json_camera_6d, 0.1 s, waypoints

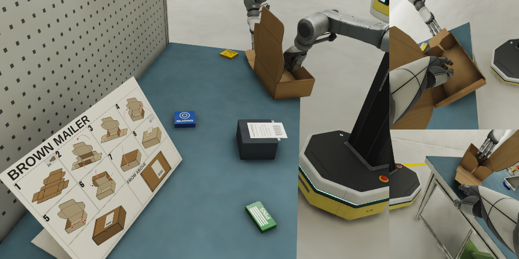R 327 -450 1625, -1 73 69, 11 68 -72, 52, tips 26 88 116, 36 152 108, 7 161 116, -24 154 108. L 398 -209 1200, 7 90 44, 22 42 -88, 28, tips 27 -92 112, 34 -134 123, 6 -139 132, -22 -135 124. Base. Camera 1540, 0 -77 -63
{"right": {"position": [0.327, -0.450, 1.625], "rotation": [0.993, -0.073, 0.088, 0.114, 0.681, -0.723], "gripper": 0.052, "thumb": [0.026, 0.088, 0.116], "index": [0.036, 0.152, 0.108], "middle": [0.007, 0.161, 0.116], "ring": [-0.024, 0.154, 0.108]}, "left": {"position": [0.398, -0.209, 1.200], "rotation": [0.973, -0.155, 0.171, 0.221, 0.417, -0.881], "gripper": 0.028, "thumb": [0.027, -0.092, 0.112], "index": [0.034, -0.134, 0.123], "middle": [0.006, -0.139, 0.132], "ring": [-0.022, -0.135, 0.124]}, "base": [0.000, 0.000, 0.000]}

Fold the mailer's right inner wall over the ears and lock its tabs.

{"right": {"position": [0.327, -0.450, 1.625], "rotation": [0.993, -0.073, 0.088, 0.114, 0.681, -0.723], "gripper": 0.052, "thumb": [0.026, 0.088, 0.116], "index": [0.036, 0.152, 0.107], "middle": [0.007, 0.165, 0.111], "ring": [-0.024, 0.154, 0.108]}, "left": {"position": [0.393, -0.188, 1.238], "rotation": [0.972, -0.153, 0.180, 0.228, 0.405, -0.885], "gripper": 0.033, "thumb": [0.026, -0.088, 0.116], "index": [0.034, -0.133, 0.123], "middle": [0.006, -0.143, 0.130], "ring": [-0.022, -0.134, 0.124]}, "base": [0.000, 0.000, -0.001]}
